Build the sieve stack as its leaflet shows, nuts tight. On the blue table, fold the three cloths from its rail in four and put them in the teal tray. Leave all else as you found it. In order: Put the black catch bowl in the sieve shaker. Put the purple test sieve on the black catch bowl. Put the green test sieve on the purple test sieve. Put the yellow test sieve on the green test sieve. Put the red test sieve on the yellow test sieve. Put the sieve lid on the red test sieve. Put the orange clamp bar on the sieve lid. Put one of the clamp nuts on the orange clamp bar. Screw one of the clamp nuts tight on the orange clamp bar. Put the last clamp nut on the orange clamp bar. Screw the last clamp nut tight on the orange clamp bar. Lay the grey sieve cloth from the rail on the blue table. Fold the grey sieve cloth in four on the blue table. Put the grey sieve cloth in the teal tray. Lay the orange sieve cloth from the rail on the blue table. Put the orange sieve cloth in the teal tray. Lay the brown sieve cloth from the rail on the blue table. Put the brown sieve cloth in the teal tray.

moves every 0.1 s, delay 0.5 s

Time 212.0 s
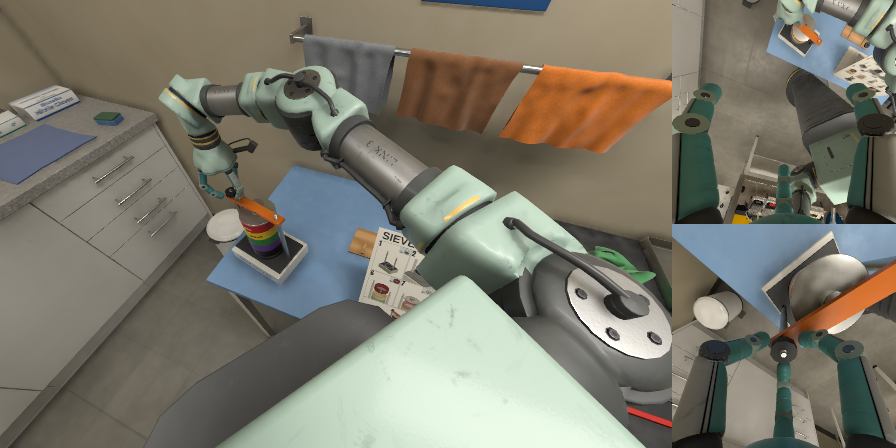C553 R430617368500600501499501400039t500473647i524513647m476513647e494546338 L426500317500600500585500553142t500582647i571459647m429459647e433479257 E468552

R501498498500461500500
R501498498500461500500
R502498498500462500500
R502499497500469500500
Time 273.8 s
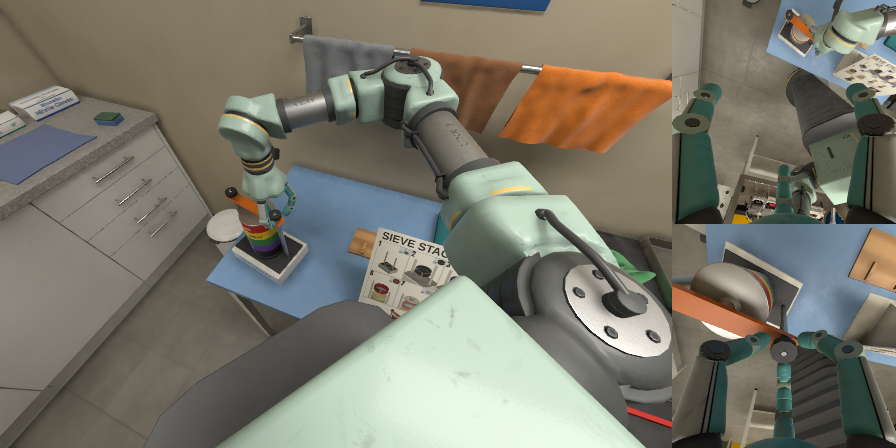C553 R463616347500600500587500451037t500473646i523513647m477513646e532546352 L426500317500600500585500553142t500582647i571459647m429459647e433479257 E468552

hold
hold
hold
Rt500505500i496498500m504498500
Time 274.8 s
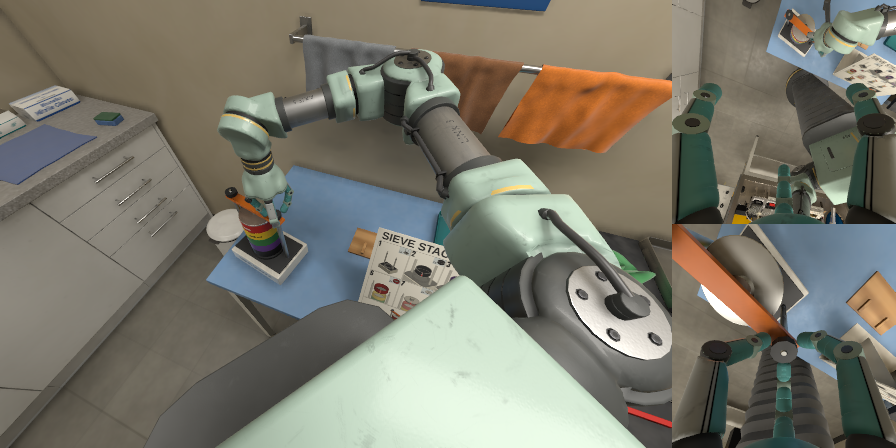C553 R463616347501600500597499475031t500477646i520512647m479512646e532545352 L426500317500600500585500553142t500582647i571459647m429459647e433479257 E468552

Rt500508497i491495495m509495495
Rt500507497i492496496m508496496
Rm507496497
Rt500506498
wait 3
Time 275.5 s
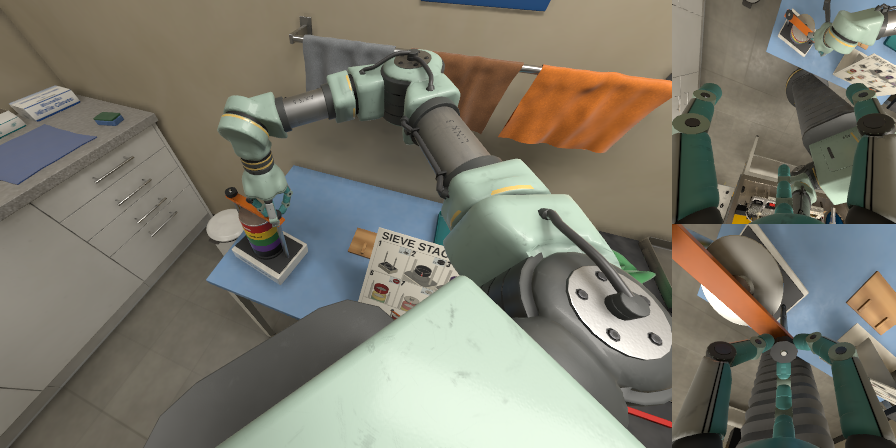C553 R463616347501600500597499475026t500479646i518510646m481510646e532545352 L426500317500600500585500553142t500582647i571459647m429459647e433479257 E468552

R500499499500505500500
R500499499500520500500
R500499499500535500500
R501499499500546500500
R501499499500549500500
R501499499500550500500
R500499499501550500500
R500499499501550500500
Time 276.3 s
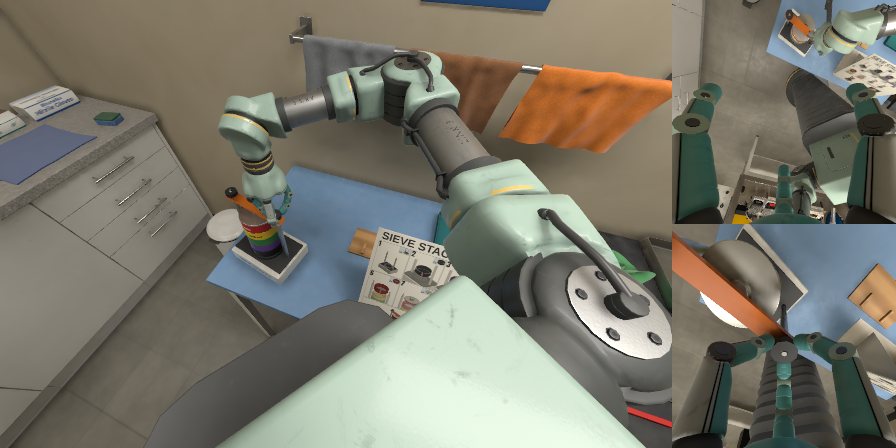C553 R463616347500600500590499457026t500479646i518510646m481511646e532546353 L426500317500600500585500553142t500582647i571459647m429459647e433479257 E468552

R500499499500550500500
R501499499500550500500
R501499498500550500500
R501499498500550499500
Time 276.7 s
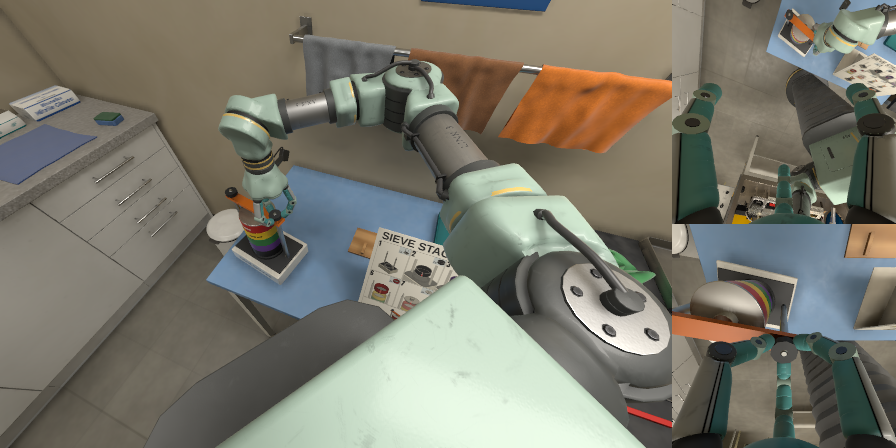C553 R463616347500600500551500414026t500479646i518510646m481511646e533549353 L426500317500600500585500553142t500582647i571459647m429459647e433479257 E468552

R500499498500550500500
R501499499500550500500
R501498499500550500500
R500498498500550500500
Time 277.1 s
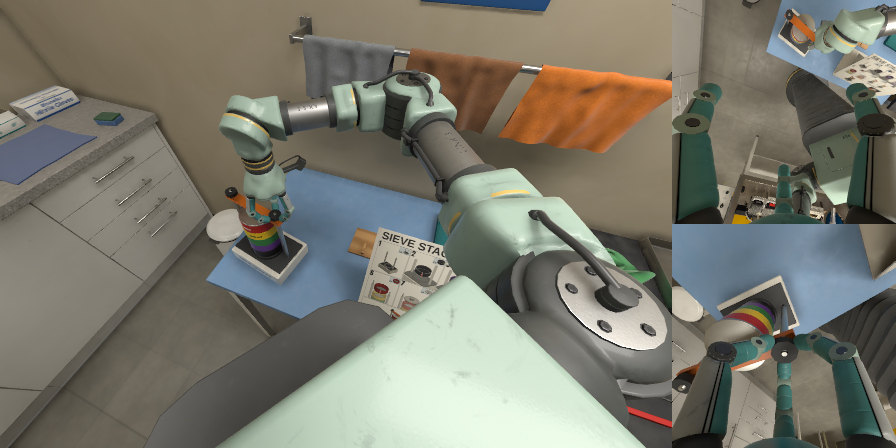C553 R463616347500600500494500400026t500479646i518511646m481511646e533553353 L426500317500600500585500553142t500582647i571459647m429459647e433479257 E468552

R500499498500550500500
R500499498500549500500
R500499499500549500500
R500499498500550500500
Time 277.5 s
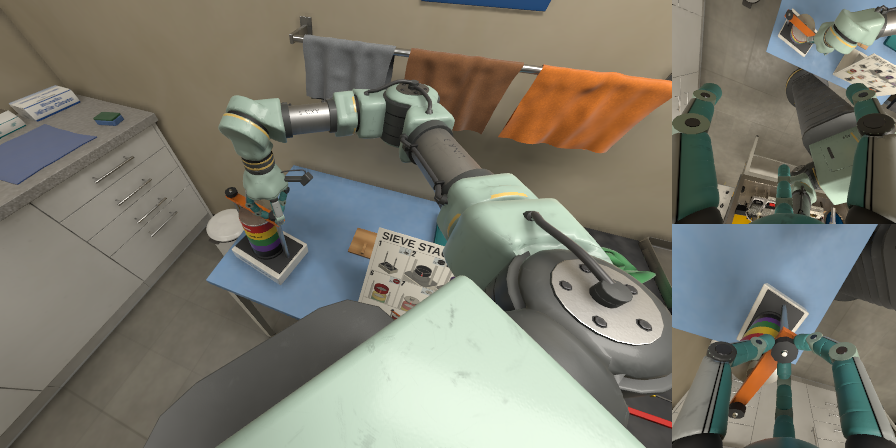C553 R463616347500600500438500421026t500479646i518511646m481511646e533557353 L426500317500600500585500553142t500582647i571459647m429459647e433479257 E468552

R500499498500550500500
R500499498500545500500
R500498499500530500500
hold
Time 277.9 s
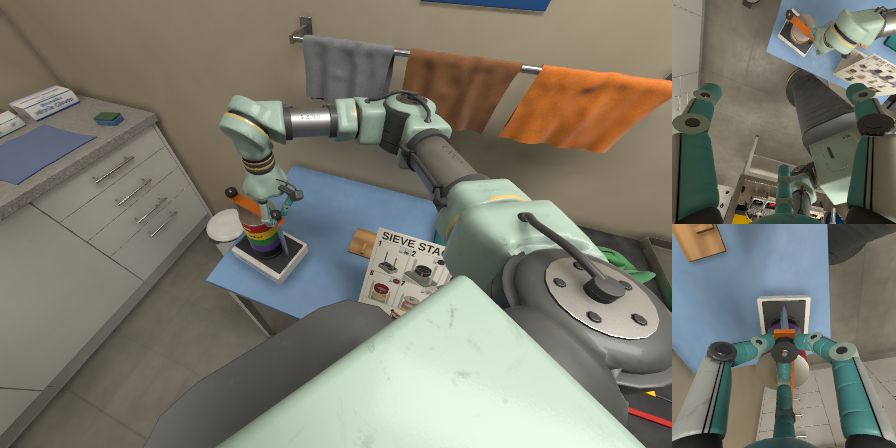C553 R463616347500600500405500469026t500479646i518511646m482511646e533561352 L426500317500600500585500553142t500582647i571459647m429459647e433479257 E468552

hold
hold
Rt500505498i492497497m506495497
Rt500502499i497499499m503498499
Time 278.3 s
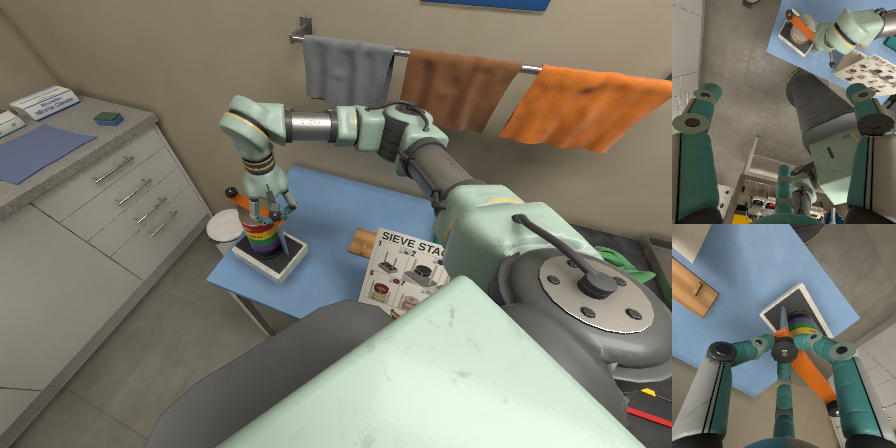C553 R463616347500600500402500522026t500479646i518511646m482511646e533565352 L426500317500600500585500553142t500582647i571459647m429459647e433479257 E468552

Rt500499500i501500500m499500500
Rt500498500i501501500m498501500
Rt500497500i502501500m497502500
R500499498t500496500i503502500m497502500
Rt500497500
hold
Rt500499500m499500500
Rm499500500
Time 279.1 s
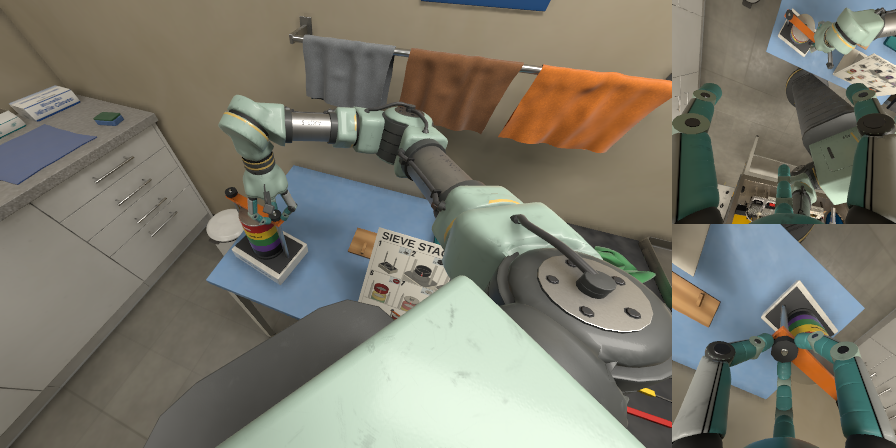C553 R463616347499600500403500525031t500477647i520511647m480512646e533566352 L426500317500600500585500553142t500582647i571459647m429459647e433479257 E468552

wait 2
R500499498500496500500
R500499499500485500500
R500498499500473500500
R500498499500465500500
R500498498500462500500
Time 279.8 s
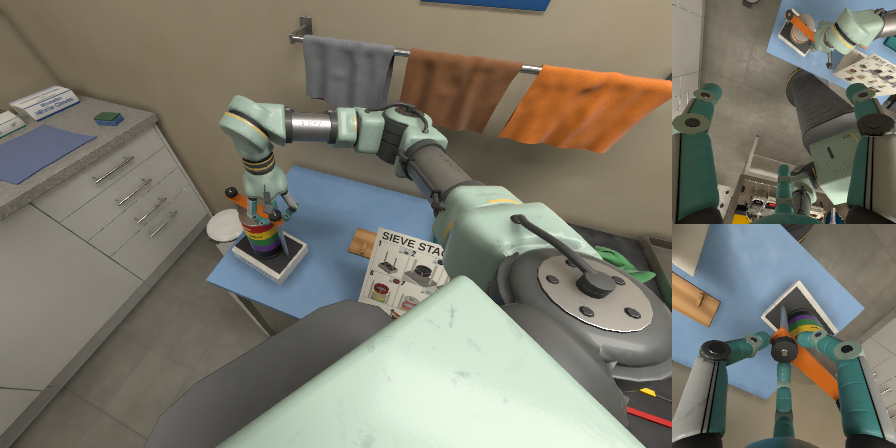C553 R463616347499600500403500525037t500473647i523513647m477513647e533566352 L426500317500600500585500553142t500582647i571459647m429459647e433479257 E468552

R500499498500461500500
R500498498500461500500
R500499499500462500500
R500498499500462500500
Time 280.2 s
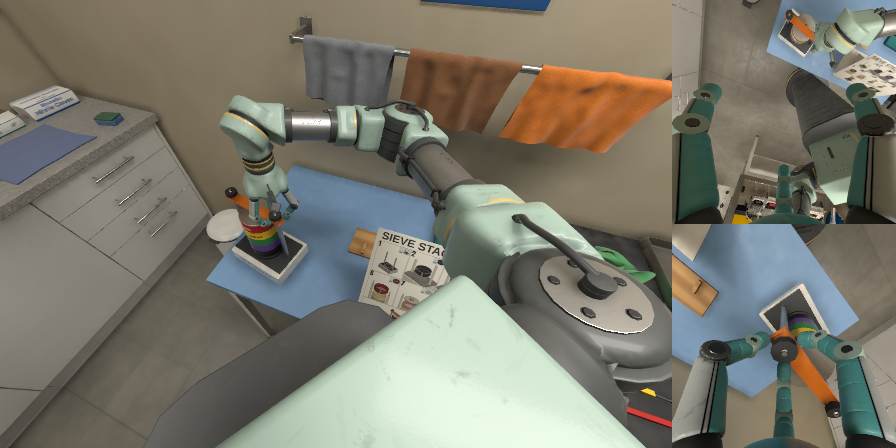C553 R463616347500600499400500500037t500473647i523513647m477513647e533564352 L426500317500600500585500553142t500582647i571459647m429459647e433479257 E468552

R500499499500462500500
R501498498500461500500
R501499499500461500500
R500498498500461500500
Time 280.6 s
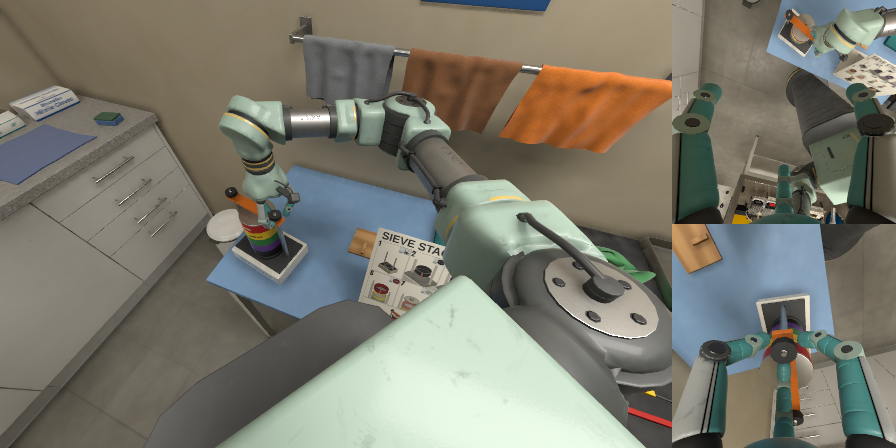C553 R463616347500600499411500455037t500473647i523513647m477513647e533560352 L426500317500600500585500553142t500582647i571459647m429459647e433479257 E468552

R500498499500462500500
R499498498500462500500
R500499498500462500500
R500499498500461500500
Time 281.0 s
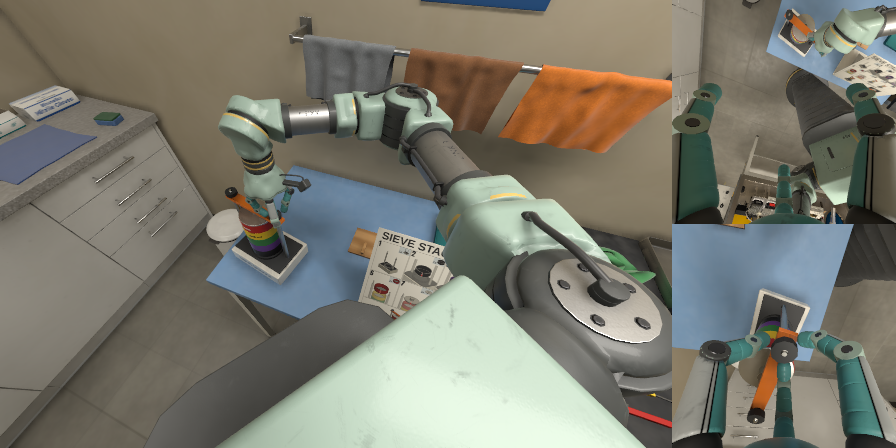C553 R463616347500600499441499419037t500473647i523513647m477513647e533556353 L426500317500600500585500553142t500582647i571459647m429459647e433479257 E468552

R500499498500461500500
R500498498500461501500
R500498498500462500500
R500498498500462500500
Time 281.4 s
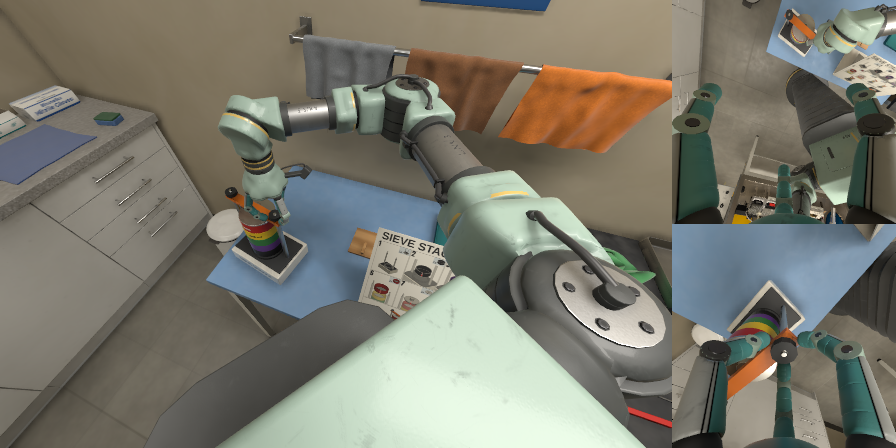C553 R463616347501600499483499401037t500473647i523513647m477513647e533553353 L426500317500600500585500553142t500582647i571459647m429459647e433479257 E468552

R500498499500462500500
R500499499500461500500
R500499499500461500500
R500499499500461500500
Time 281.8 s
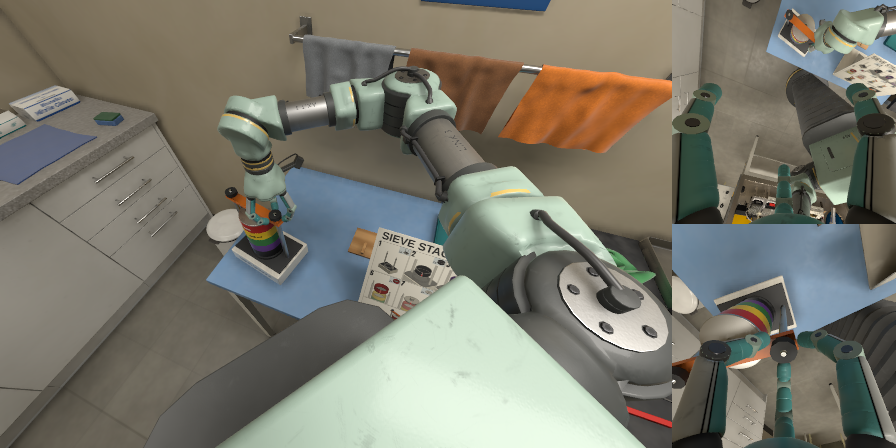C553 R463616347501600499529499404037t500473647i523513647m477513647e533550353 L426500317500600500585500553142t500582647i571459647m429459647e433479257 E468552

R500499499500462500500
R500499499500462501500
R500498498500465501500
R500498498500477500500
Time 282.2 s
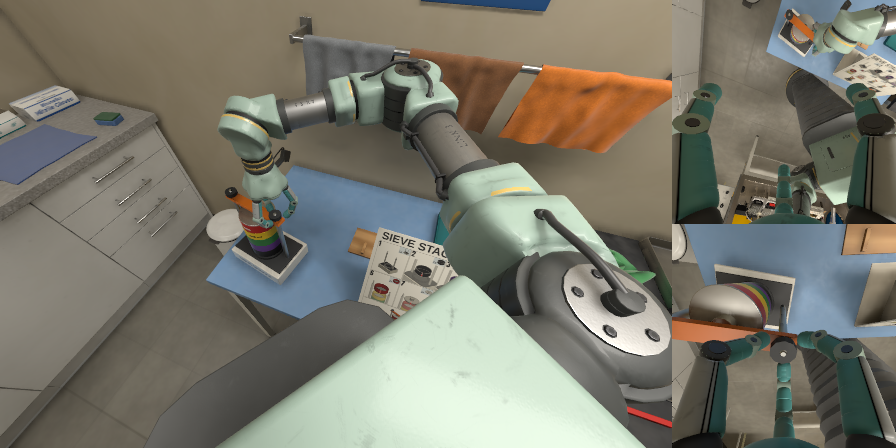C553 R463616347501600500569499428037t500473647i523513647m477513647e532547353 L426500317500600500585500553142t500582647i571459647m429459647e433479257 E468552

R501498498500489500500
hold
hold
R500499498
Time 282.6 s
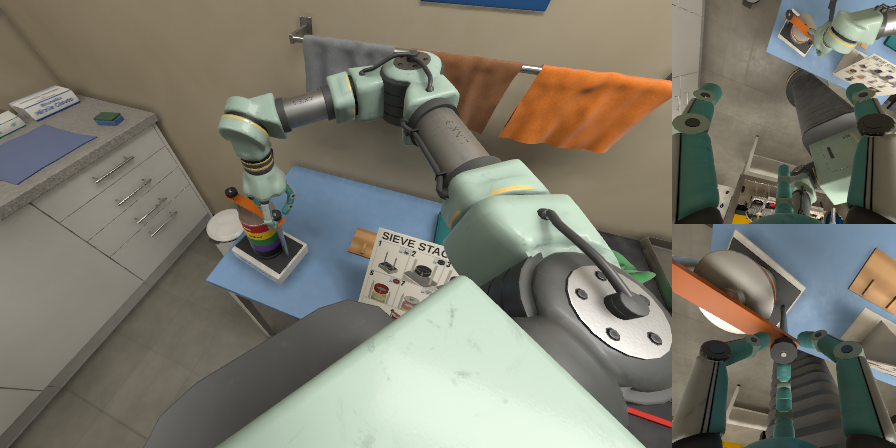C553 R463617347500600500594500465037t500473647i523513647m477513647e532544352 L426500317500600500585500553142t500582647i571459647m429459647e433479257 E468552

hold
hold
hold
Rt500505500i495497500m504498500
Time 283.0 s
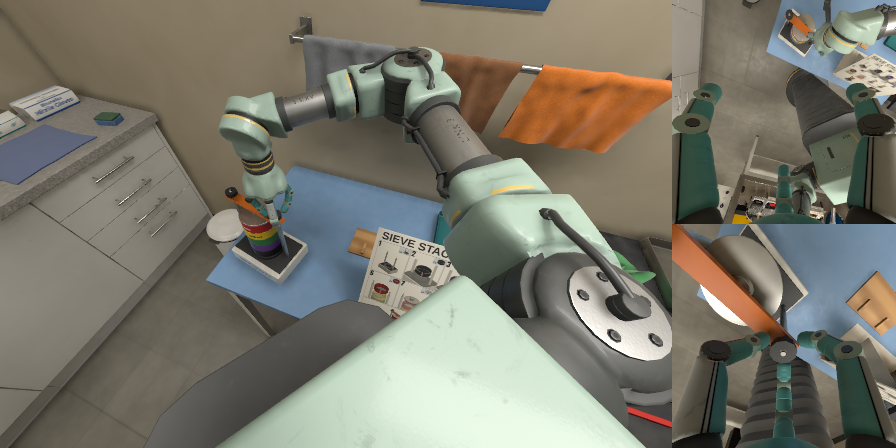C553 R463616347500600500597500475037t500473647i523513647m477513647e532544352 L426500317500600500585500553142t500582647i571459647m429459647e433479257 E468552

hold
Rt500505500i495497500m504498500
Rt500501500i495497500m504497500
Ri499500500m504497500
Rt500504499i496498498m503498499
Rt500507497i492495495m507496496
Rt500509497i490494495m509495496
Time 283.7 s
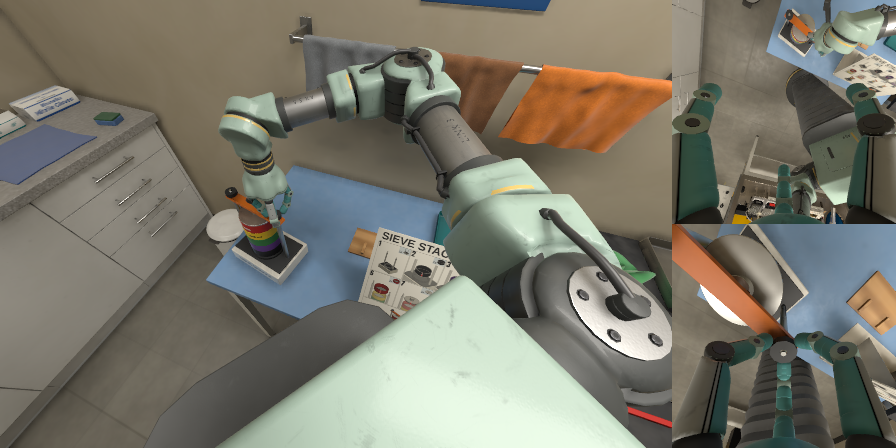C553 R463616347500600500597500475028t500477647i519510647m481511647e532544352 L426500317500600500585500553142t500582647i571459647m429459647e433479257 E468552

Rt500507497i491495496m507496496
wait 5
R500498499500505500500
R500498499500520500500
R500498499500535500500
R500498498501546500500
R500498499501549500500
R500498499500550500500
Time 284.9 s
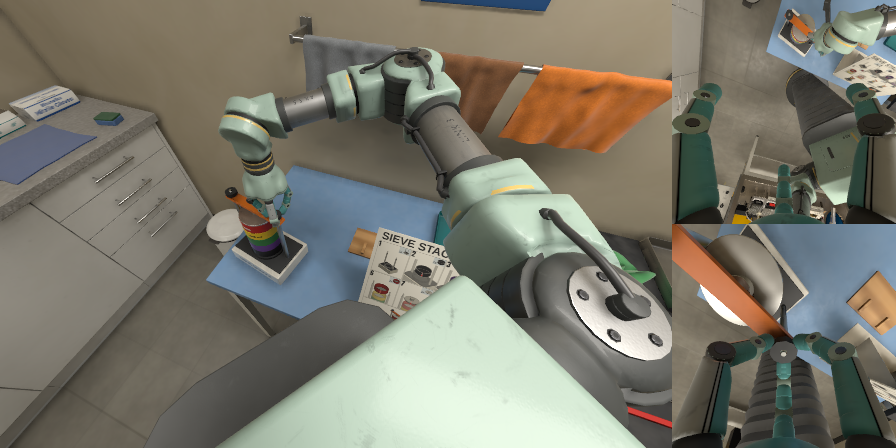C553 R463617347500600500597500475026t500478647i518510647m482510646e532544352 L426500317500600500585500553142t500582647i571459647m429459647e433479257 E468552

R500498499500550500500
R500498499500550500500
R500498499500550500500t500507497m508495496
R500498498500550500500i490494495
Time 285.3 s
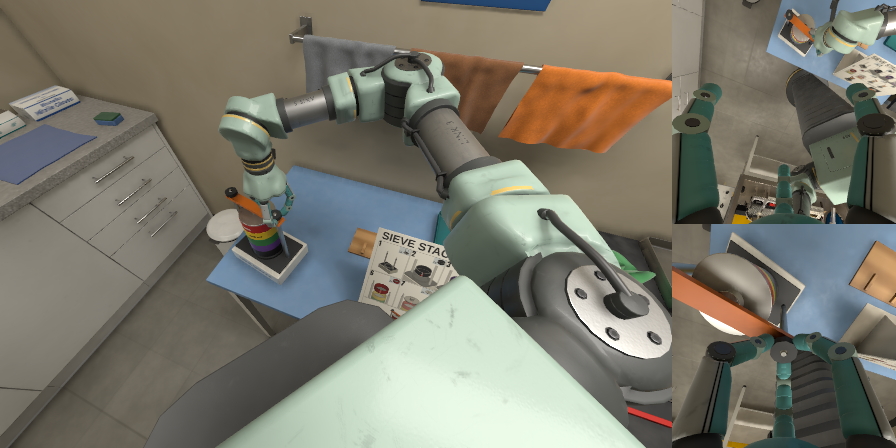C553 R463617347500600500579500438026t500478646i518510647m482511646e532547353 L426500317500600500585500553142t500582647i571459647m429459647e433479257 E468552

R500498499500550500500
R500498499500550500500m509494496
R500498499500550500500t500508497i489494495
R500498499500550500500
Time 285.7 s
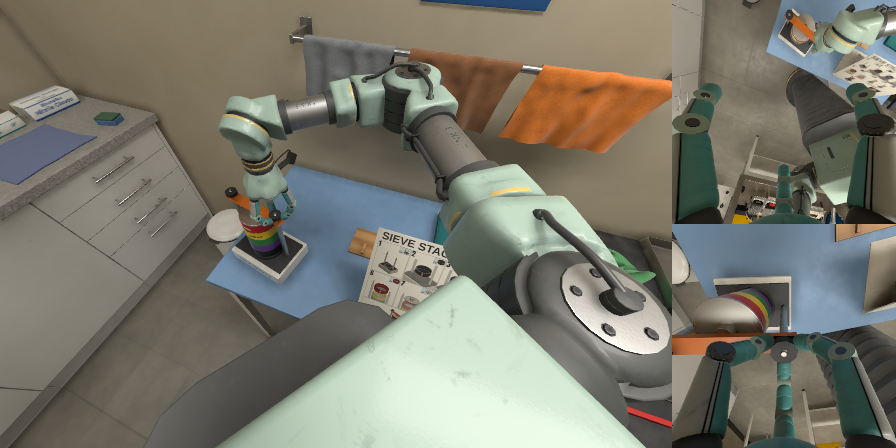C553 R463617347500600500530500405026t500478646i518510647m482511646e533550353 L426500317500600500585500553142t500582647i571459647m429459647e433479257 E468552

R500498498500550500500
R500498498500550500500
R500498498500549500500i488493494
R500498499500549499500m510494495
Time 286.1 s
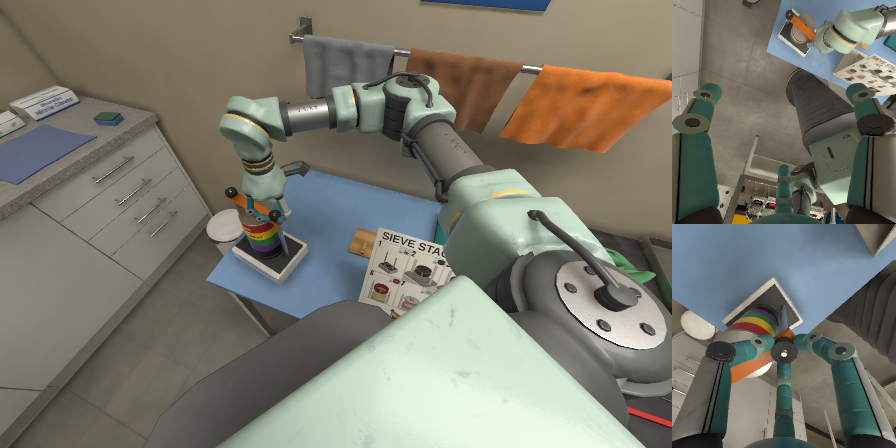C553 R463617347500600499471499404026t500479646i518510647m482511646e533554353 L426500317500600500585500553142t500582647i571459647m429459647e433479257 E468552

R500498499500550499500
R500498499500550500500t500509497m510493495
R500498498501550500500
R501498498501545500500
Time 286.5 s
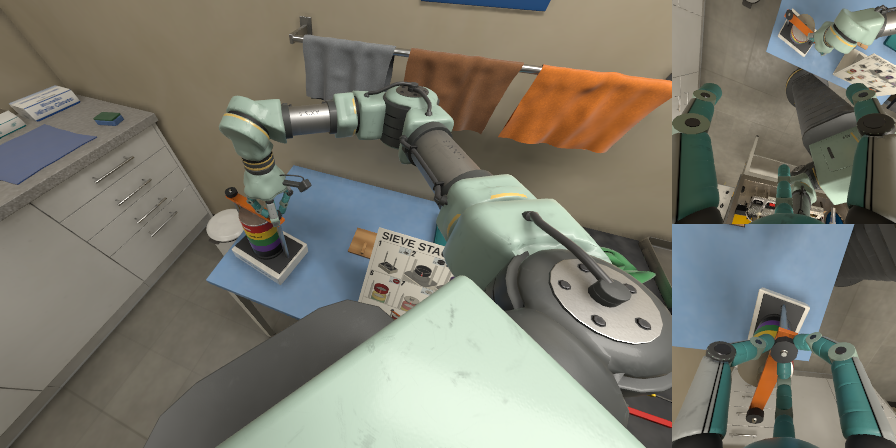C553 R463617347500600499422499437026t500479646i518510647m482511646e533558352 L426500317500600500585500553142t500582647i571459647m429459647e433479257 E468552

R501498498500530500500
hold
hold
hold
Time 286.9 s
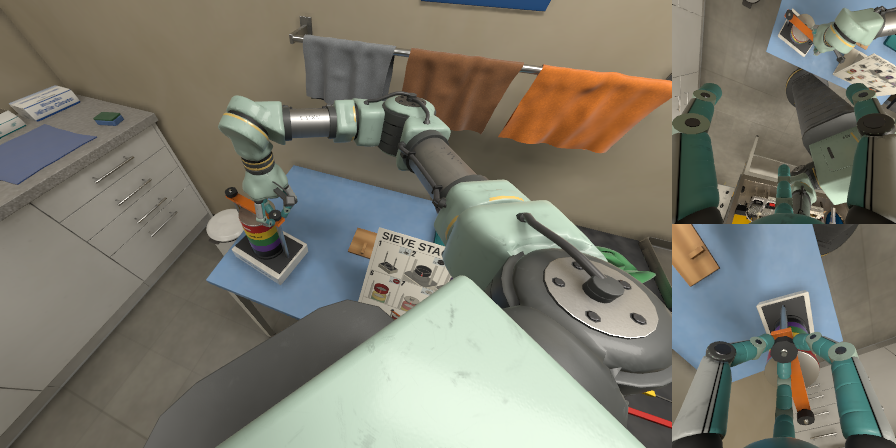C553 R463617347500600499400500492026t500479647i518510647m482510646e533563352 L426500317500600500585500553142t500582647i571459647m429459647e433479257 E468552

Rt500508497i489494495m509494496
Rt500503499i495497498m504497498
Rt500499500i501500500m499500500
Rt500498500i502501500m499501500
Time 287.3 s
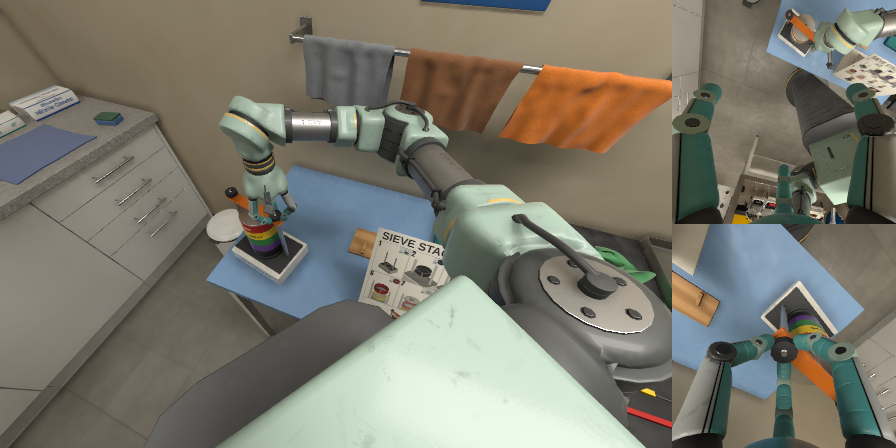C553 R463617347499600499403500525026t500479647i518510647m482510646e533565352 L426500317500600500585500553142t500582647i571459647m429459647e433479257 E468552

Rt500497500i502501500m498501500
R500499498t500496500i503501500m497502500
Ri503501500
Ri503502500
hold
Rm499500500
hold
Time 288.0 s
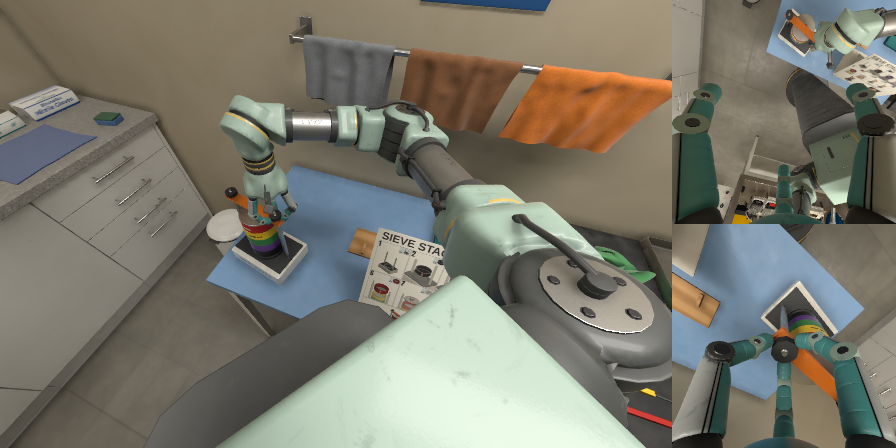C553 R463616347499600499403500525031t500476647i520512647m480512646e533565352 L426500317500600500585500553142t500582647i571459647m429459647e433479257 E468552

hold
R500499499500496500500
R500499499500485500500
R500498499500473500500
R500498499500465500500
R500498499500462500500
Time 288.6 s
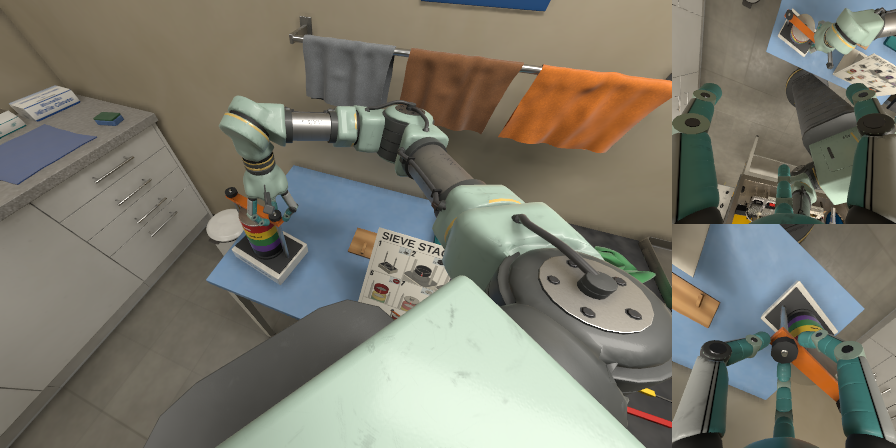C553 R463617347499600499403500525037t500473647i523514647m477513647e533565352 L426500317500600500585500553142t500582647i571459647m429459647e433479257 E468552

R500499499500461500500
R500499498500461500500
R500498498500461500500
R500498498500462500500
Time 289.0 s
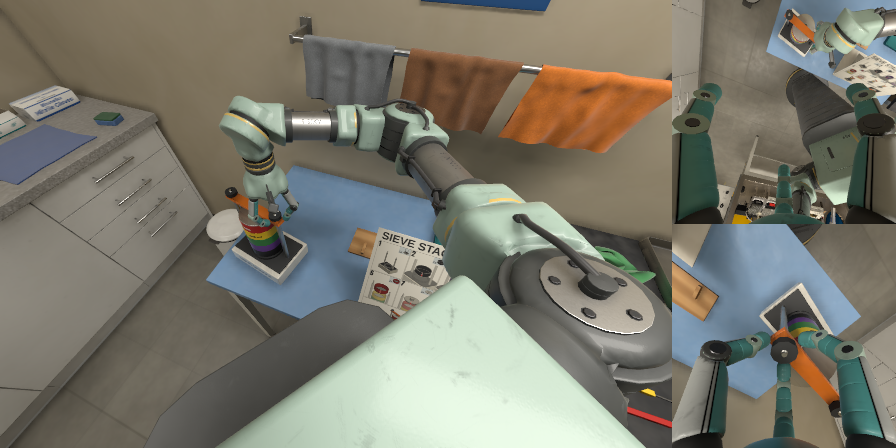C553 R463617347500600499400500505037t500473647i523514647m477513647e533563352 L426500317500600500585500553142t500582647i571459647m429459647e433479257 E468552

R500498498500462500500
R500499499500462500500
R500499499500461500500
R500498499500461500500
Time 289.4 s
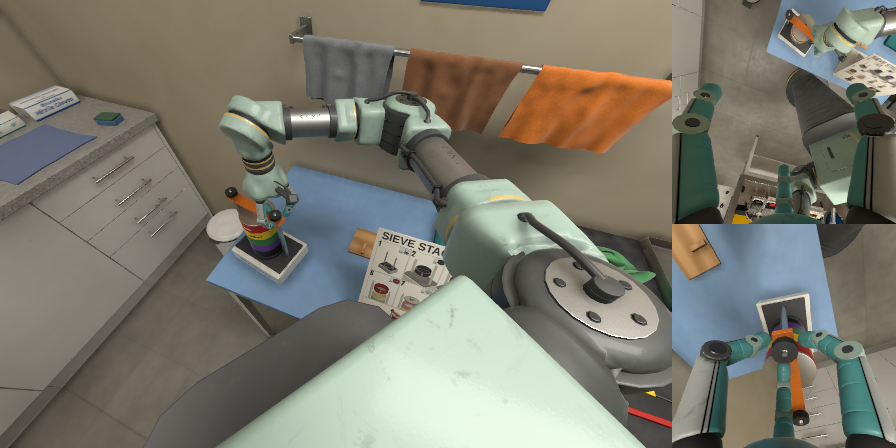C553 R463617347500600499408500460037t500473647i523514647m477513647e533559352 L426500317500600500585500553142t500582647i571459647m429459647e433479257 E468552

R500498498500461501500
R500498498500462500500
R500499498500462500500
R500499498500462500500
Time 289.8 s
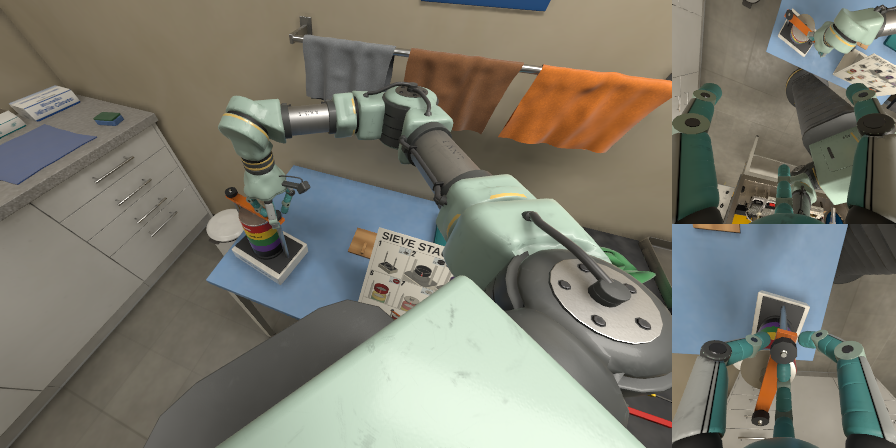C553 R463617347501600499436499423037t500473647i523514647m477513647e533556353 L426500317500600500585500553142t500582647i571459647m429459647e433479257 E468552

R499498498500461501500
R500498498500461500500
R500499498500461500500
R500499499501462500500
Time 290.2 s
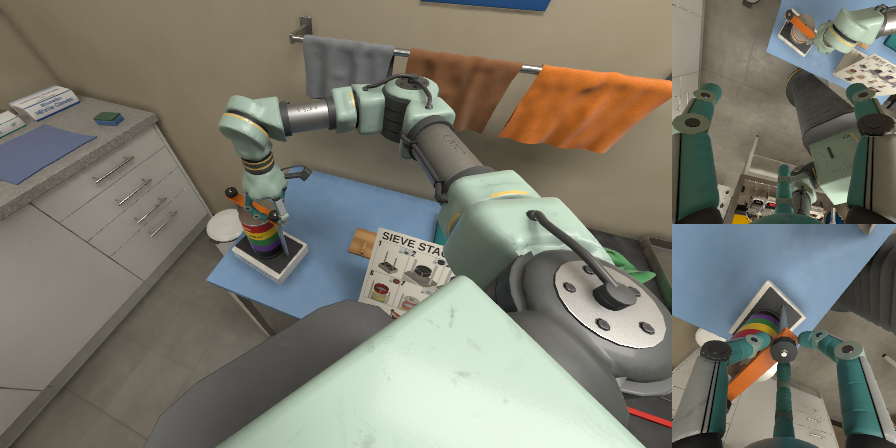C553 R463617347501600499477499403037t500473647i523514647m477513647e533552353 L426500317500600500585500553142t500582647i571459647m429459647e433479257 E468552

R500499499500462500500
R500498499500462500500
R500498499500461500500
R500499498500461500500
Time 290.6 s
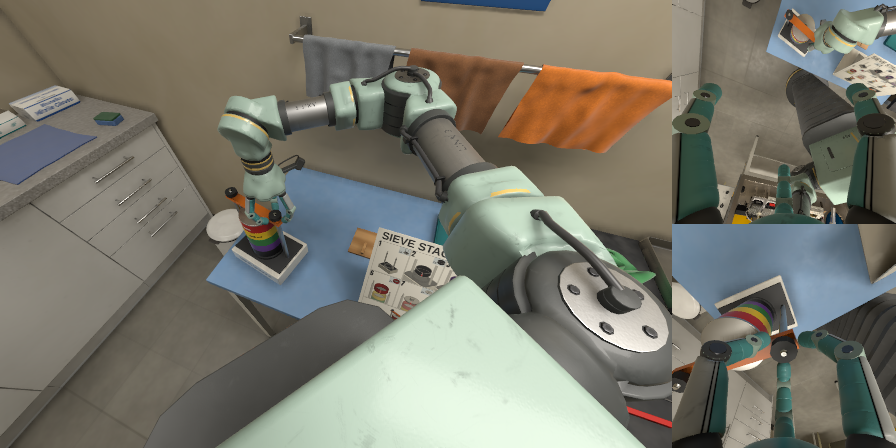C553 R463617347501600499524499403037t500473647i523514647m477513647e532549353 L426500317500600500585500553142t500582647i571459647m429459647e433479257 E468552

R500499498500461500500
R501498498500462500500
R500498499500466500500
R500499499500477500500
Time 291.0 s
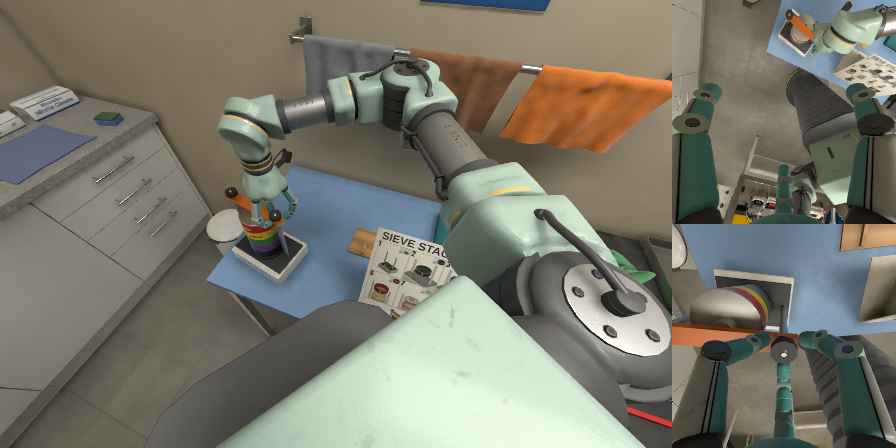C553 R463617347501600500565499424037t500473647i523514647m477513647e532546352 L426500317500600500585500553142t500582647i571459647m429459647e433479257 E468552

hold
hold
hold
R501498498
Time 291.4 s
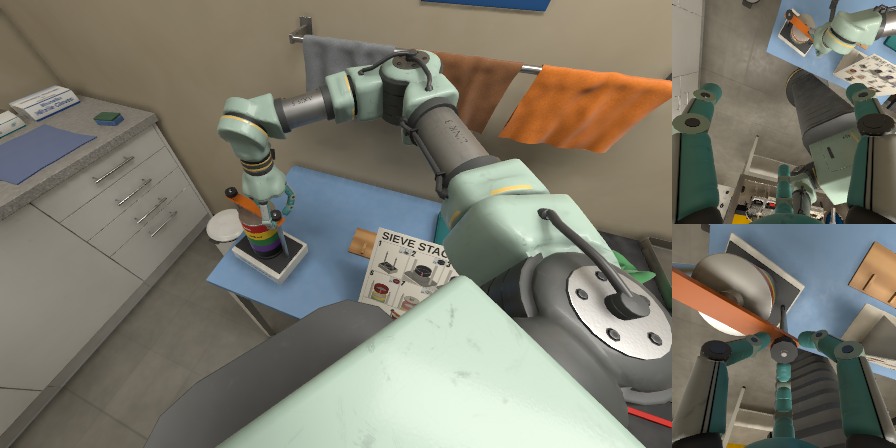C553 R463617347501600500592499461037t500473647i523514647m477513647e531544352 L426500317500600500585500553142t500582647i571459647m429459647e433479257 E468552

hold
hold
hold
Rt500503500i497498500m502500500
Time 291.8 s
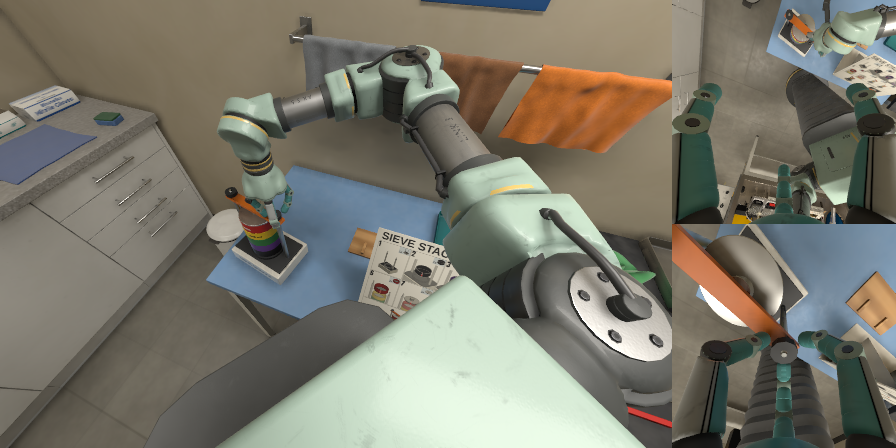C553 R463617347501600500597499475037t500473647i523514647m477513647e531543352 L426500317500600500585500553142t500582647i571459647m429459647e433479257 E468552

Rt500506500i495497500m504498500
Ri495497500m504498500
Rt500501499i494497499m504497500
Rt500500499i494497499m504497500
Rt500503499i497498499m502499499
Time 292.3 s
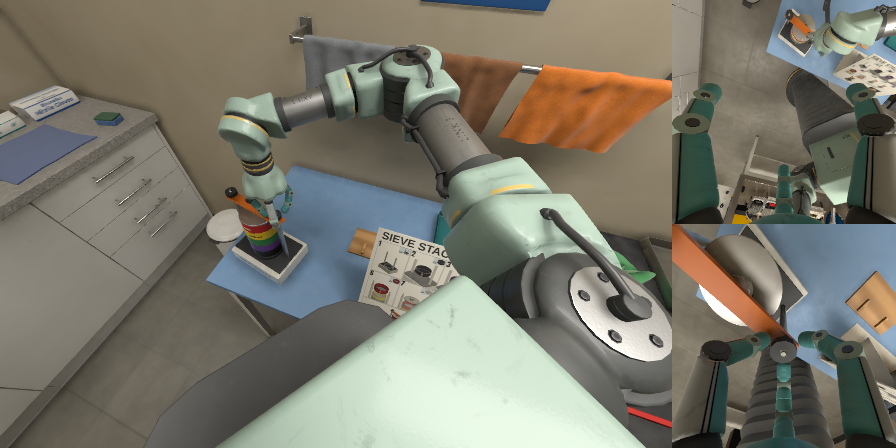C553 R463617347501600500597499475037t500474647i523513647m477513647e531543352 L426500317500600500585500553142t500582647i571459647m429459647e433479257 E468552

Rt500507498i494496497m506497497
Rt500511497i490494495m510495495
Rt500511496i488493494m511494495
hold
hold
